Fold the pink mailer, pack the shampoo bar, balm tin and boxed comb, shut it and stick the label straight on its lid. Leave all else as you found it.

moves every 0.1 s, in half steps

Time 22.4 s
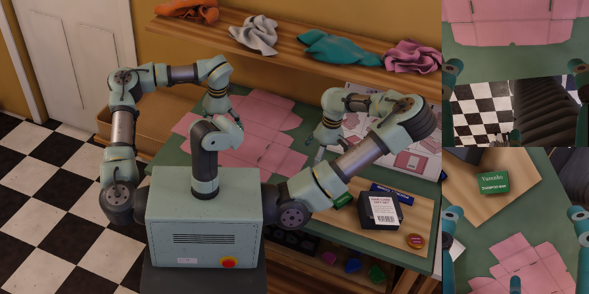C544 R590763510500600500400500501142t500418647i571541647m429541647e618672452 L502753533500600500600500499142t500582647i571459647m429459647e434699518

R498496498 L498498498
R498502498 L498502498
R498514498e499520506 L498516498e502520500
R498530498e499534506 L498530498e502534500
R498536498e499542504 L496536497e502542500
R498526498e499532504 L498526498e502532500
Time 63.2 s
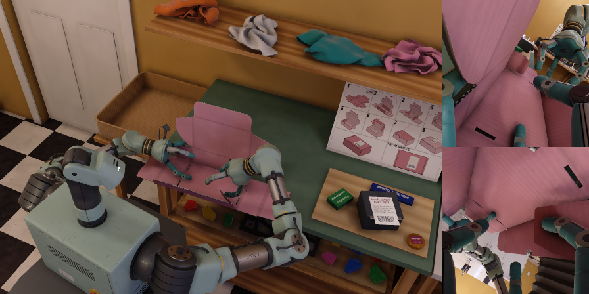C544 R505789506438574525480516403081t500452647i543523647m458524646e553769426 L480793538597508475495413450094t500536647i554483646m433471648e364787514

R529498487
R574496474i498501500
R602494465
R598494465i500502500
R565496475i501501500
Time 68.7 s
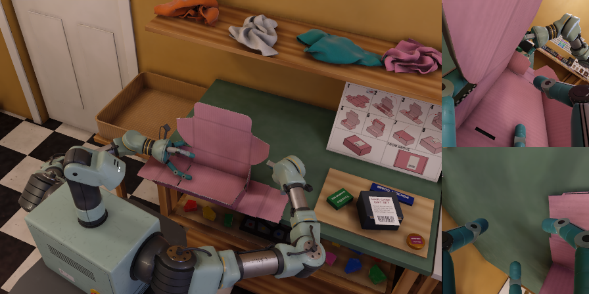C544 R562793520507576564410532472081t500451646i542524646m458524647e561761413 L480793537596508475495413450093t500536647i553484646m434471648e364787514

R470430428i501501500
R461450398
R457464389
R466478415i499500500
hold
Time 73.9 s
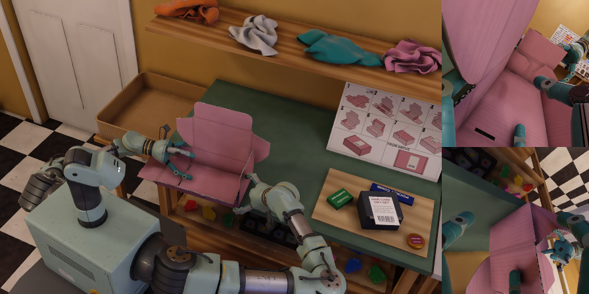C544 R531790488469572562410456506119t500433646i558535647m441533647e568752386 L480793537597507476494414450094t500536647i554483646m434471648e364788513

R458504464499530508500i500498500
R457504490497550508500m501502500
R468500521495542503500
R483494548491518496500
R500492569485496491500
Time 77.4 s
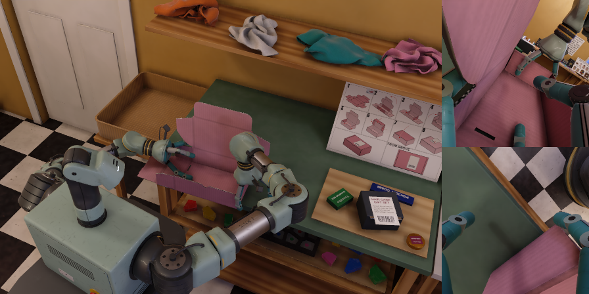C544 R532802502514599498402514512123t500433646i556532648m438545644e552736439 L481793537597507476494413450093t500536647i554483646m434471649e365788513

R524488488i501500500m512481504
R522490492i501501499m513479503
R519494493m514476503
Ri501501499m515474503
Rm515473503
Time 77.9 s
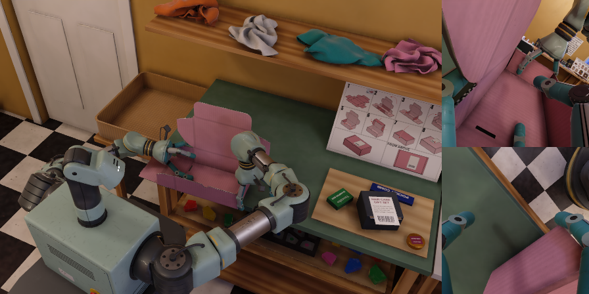C544 R533801502515599498402515510123t500433646i557533647m440545644e553735438 L481793537597506475493413451092t500536647i554483646m435472649e365788513

Ri501501500m515471503
Rm515470503
Rm516469502
R511500496m515471501
R500500498500508502500m514471500
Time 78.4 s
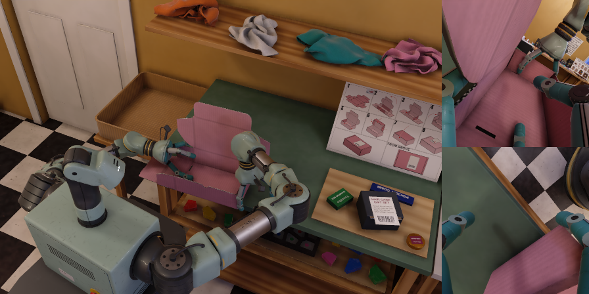C544 R534801502515599498402515511116t500433646i558533647m445531647e553735438 L481793537597506475493413451092t500536647i553483646m435472649e365788513

R489502502501508504500m512472500
R479504506501508506500m509478499
R474508508503508507500m508481499
R477516506501508504500i498502500m507486499
R485522505i497503500m505492500
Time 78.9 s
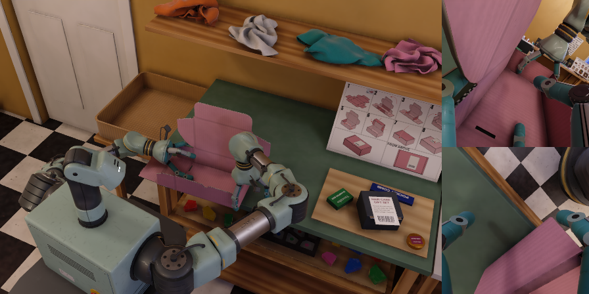C544 R529802503510599499401510513111t500433647i560533646m447516647e552736440 L481793537597507475493413450092t500536647i553483646m435471649e365788513

R500516498500504498500m503498500
R514506492499502496500i497502501m500503501
R522498488499502494500m498506501
R524496488499502494500i498500501m497507500
R522494490m497506500
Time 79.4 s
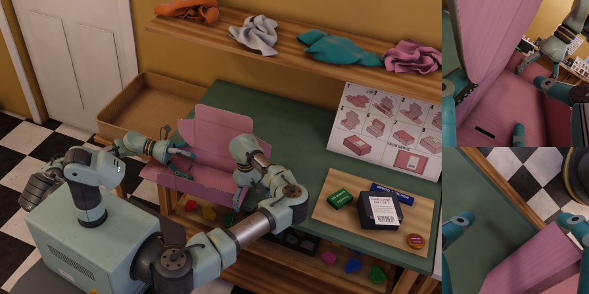C544 R531803502513599499402513515115t500433647i557536647m444525647e552736439 L481793537597507475494414450092t500536647i553484646m435471649e365788513

R520492491499502496500i499498500m498504499
R517490493m498501500
R516490493i500498500m499501500
R516488493498500498500
R516488493i501499500m501497500 L494524501500498500500
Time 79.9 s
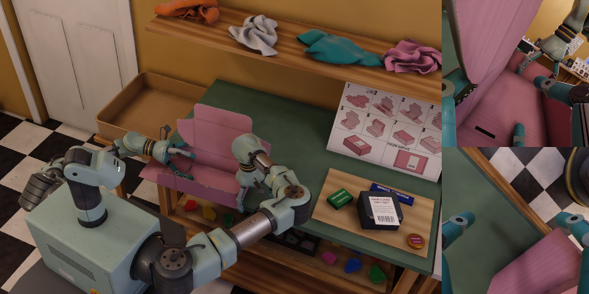C544 R534802500514599498402514514120t500433647i557534647m440537646e553735438 L481793537597507476493413450092t500536647i552484646m436471649e365788513

R516488493i501500500
R516488493500502498500m503493501 L494524501
Rm504491502
Rm505489502
Rm506487502
Rm507486502
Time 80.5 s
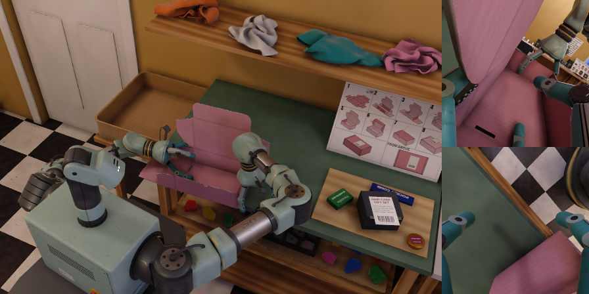C544 R535801500515599497402516513122t500433646i558534647m439540645e554734437 L481793537597506476493413451091t500536647i552484646m436471649e365789513

Rm508485502
Ri499499500m505487502
R498496502503504505500t500503501i495497501m508489503
R480494509504502513500t500514501i481489501m521483503
R470462511505504519500t500526500i467481498m535475500
R470420511504506521500t500529498i463479494m541473496
R470404523505516519500t500488499i512507499m493501499
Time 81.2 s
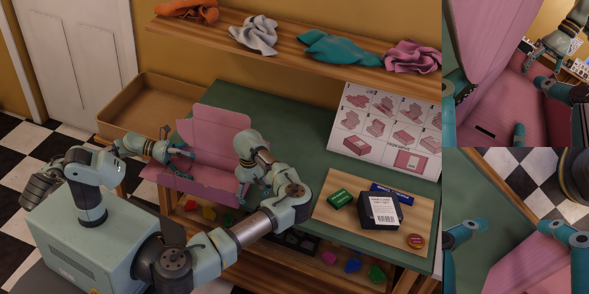C544 R531797501507600499401507515070t500456647i532515646m459528648e554732437 L481793537597506476493413451091t500536647i552484646m436472649e365788513

R463416546505530517500t500480500i527519500m483505498
R457464559504536513500i538527499m475509497
R455522559502536511500t500493499i527522495m488505498
R461566546503526509500i516524494m498501499 Lm493481495
R475600528i505522497 Lm490479493
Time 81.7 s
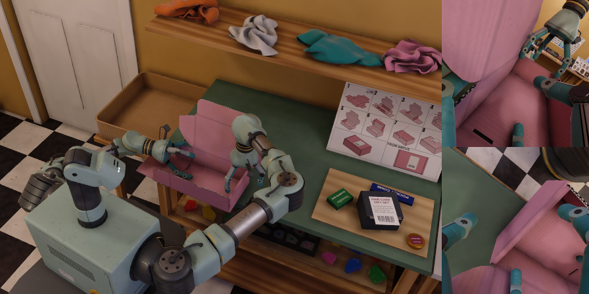C544 R523791511498600500406498534120t500436647i568534644m446533647e548729444 L480793537597507476494414450092t500536647i553482646m437470649e365788513

R494600511i492502501m498499500
R502574502500504500500i487494504m496499500 L499524496
R502552500i488492504
R502540500i493495502m494499499
R502530500i496497501m493499499
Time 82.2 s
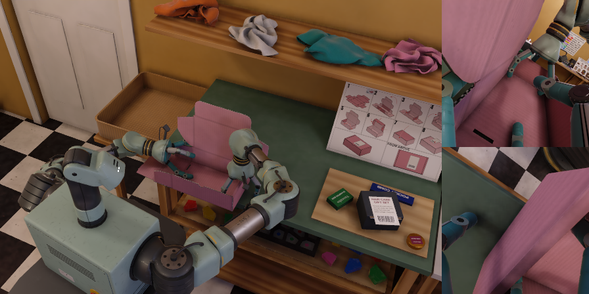C544 R522806512497600501407497536112t500436647i558533646m448532647e547739445 L480793538597507477494414450092t500536647i553482646m438469649e364788513

Rm492499499
R502518500m491500499
Rm490500499
Ri498499501
Rm489500499
Ri497499501m488500499
R504524501m487501499
R504528501
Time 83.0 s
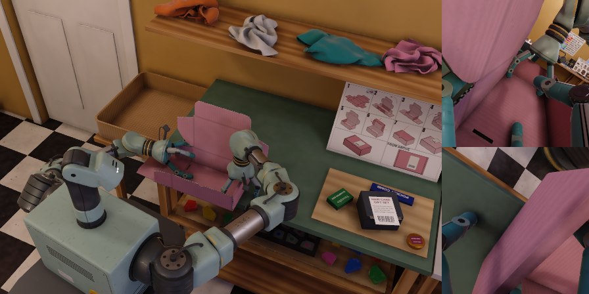C544 R522807512497600503407496536111t500435647i557533646m448531647e547740445 L480793537597507477494414449092t500536647i553482646m439468649e365788513

Rm486501498
Rt500501500i496499502m485501498
Rm484502498
hold
Rm483502497
Ri496498501m482502497 L502502502500500500500t500507500i494494501m495493497
R504532501 L499502504t500513500i494491501m503498497
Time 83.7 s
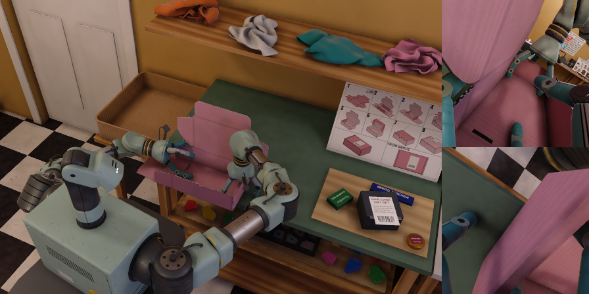C544 R522806512496600502407495536111t500435646i557533646m448531647e547740445 L480793537597507477494414449092t500537647i553481646m439468649e365788513

R504534501i495498502m481503497 L497502504m505499497
Rt500502501 L495496505m507501498
R504534499m480503496 L492486509m509504499
L461478524i498498500m510505500
Rm479504496 L417474542m510506500
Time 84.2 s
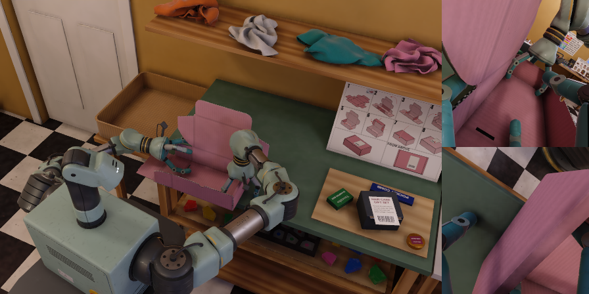C544 R522807512496600502407496536112t500435647i556532647m445532647e547740445 L477790540597507477494414449092t500549647i549472647m451471647e363787514

L383472554t500499500i498501500m501501500
Ri496499501 L370470560496498497500t500491499i487508499m509505500
Rt500503500 L388450557489494492500t500479496i472516495m522513496
L416426552478488488500t500472493i463521489m535520491
L450396550465480482500t500508501i504497501m498499500
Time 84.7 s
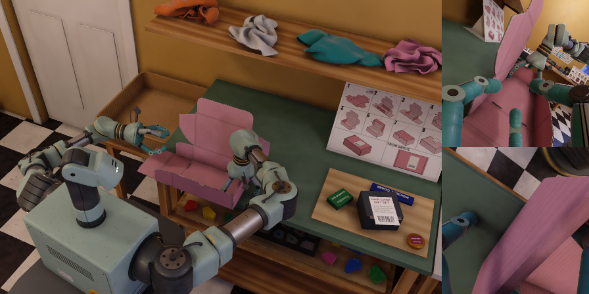C544 R522807512496600501407496537116t500435646i552533646m437533646e547740446 L453779552598501481492411456035t500526642i520488641m477486642e349780512

Rt500503501i500498502m490502497 L475376550451472479500
R503534496i501497502m492501497 L488372559439464479500t500522504
Ri502497502m493501497 L490380569428458483500e467460504
Rt500504501i503497502m494501498 L490406579421454490500i504498500e463438512
Ri503497502m496500498 L492434582417454498500e462412522
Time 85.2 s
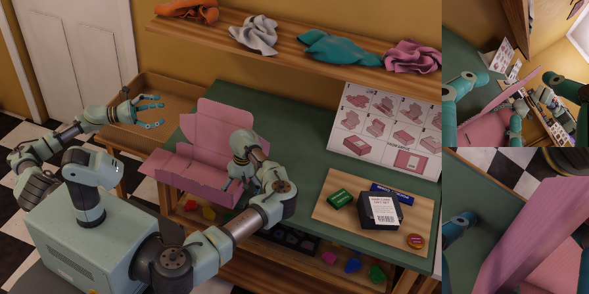C544 R522807513496600501407496537115t500435646i552533646m438533646e546740446 L450755567598488513488401499081t500549646i542476647m458476646e341773512

Ri504497502m496500499 L493466572424460503500
Rm497500499 L494492558436466507500
Ri505496501m498500499 L494510544445472511500
Rm498499499 L493516537451476512500
Rt500505501i505496501m499499499 L495520528455480512500
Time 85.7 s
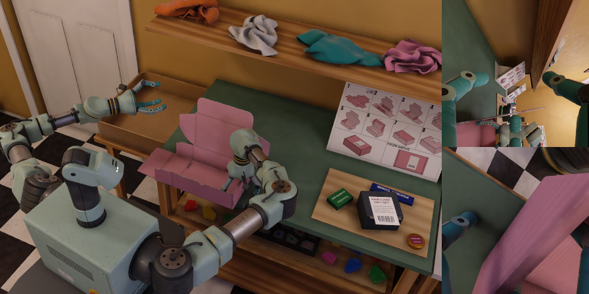C544 R522807513496600501407496538114t500435647i554532647m441533646e546740446 L449755578593505536489409540081t500549646i542476647m458476646e336753517

Ri505497501m499499500 L497524520459484511500
Ri506497501m499499500 L497528516463486512500
L498530512465488514500
Rm499499500 L498530512465488514500
Ri506497501m499499500 L499534508463488516500
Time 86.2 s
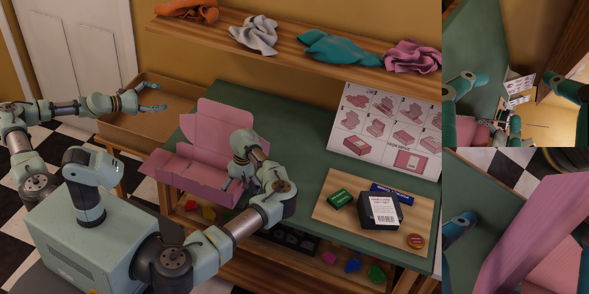C544 R522807513496600501407496538113t500435647i554532647m443533646e546740446 L448761582588523541491422562081t500549646i542476647m458476646e338734520

Rm500498501 L498540502458488517500
Ri507497501 L498544498454488518500
Rt500505501m500498501 L499550494449486522500
L502562480436486527500e569406514
Rm500498501 L505572462425488531500
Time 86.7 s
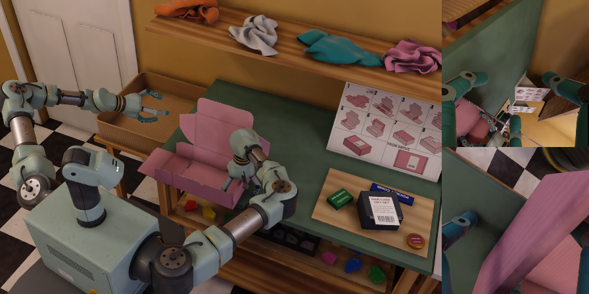C544 R522806513496600501407496538113t500436647i555532647m443533647e547740446 L448772580580548535494448585081t500549646i542476647m458476646e347715523

L510576443413490535500e582442519
Rm501498500 L517570426407492534500e577472522
L526550409405498530500e563506523
Rt500504500i507497500 L536536399408502526500e552536526
Rm501497500 L550534403420506518500e554560530
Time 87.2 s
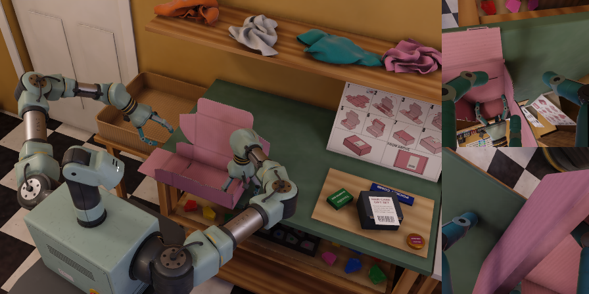C544 R522806513496600501407496538113t500436647i555532647m444533647e546740446 L451785564567574499496505600081t500549646i542476647m458476646e361710527

L553536416437506513500e548568527
L541528442460504507500e535552518
hold
L508502489
hold
Ri507498500m501497501
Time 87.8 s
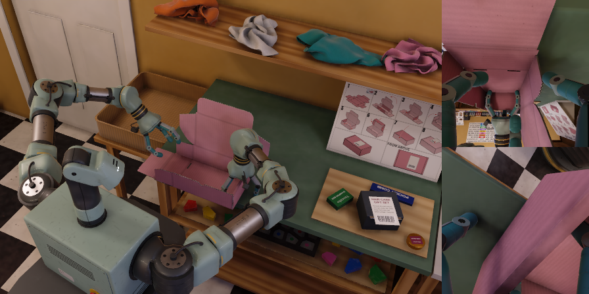C544 R522807513496600502407496538112t500436646i556532647m444533646e547740446 L458790552562574475497533594081t500549646i542476647m458476646e367719531

hold
R502536490t500503501
Rm501496501 L502500500
L504502501
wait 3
L506500499
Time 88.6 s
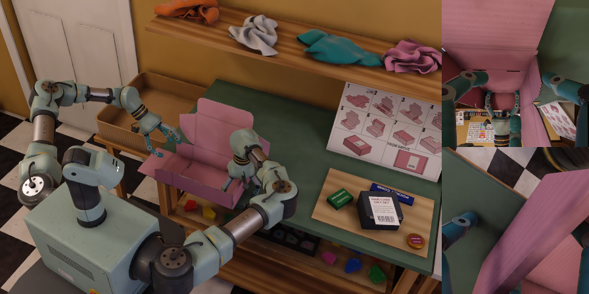C544 R522807513497600502408496538112t500436647i556532646m444533647e547740446 L458790552562574475497533594081t500549646i542476647m458476646e367719531

L523506496500504500500
L544512494500508500500
L558518492500510500500
Rt500502501 L561518486500510500500
L535514453
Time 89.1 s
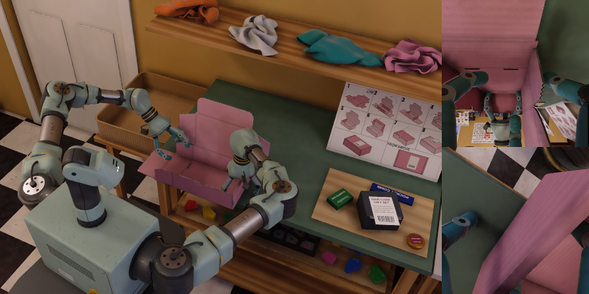C544 R522807513497600502408496538112t500436647i556532646m444533647e547740446 L467793550561574472503534594082t500549646i542476647m458476646e376722533

Rm501495501 L508506418
L509500404
Rt500502500 L534498411
Ri506499500 L565500432t500498500
L586500450
